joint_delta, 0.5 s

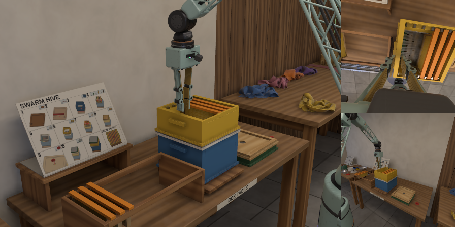R joints -10 24 106 -2 51 11, 715 115 369, 0 -2 -100, 0 -100 2, 25. Torso joints 85. Base. Camera -290 1264 874, 64 -69 -34, -73 -68 -1

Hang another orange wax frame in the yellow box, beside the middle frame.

R399525482514492591500 B500500500
